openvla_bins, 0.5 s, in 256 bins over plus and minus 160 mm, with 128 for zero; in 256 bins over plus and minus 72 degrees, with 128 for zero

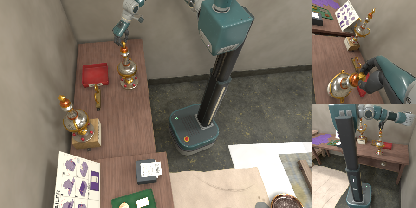R -203 -376 1436, 0 52 85, -70 61 -37, 22, tips 14 26 124, 24 63 125, 6 64 125, -10 42 57, -21 40 51. Base. Camera 2165, 0 -52 -86

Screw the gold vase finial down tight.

127 128 128 128 173 202 20 128 128 128 128 128 128 128 128 128 127 129 127 128 129 128 128 128 128
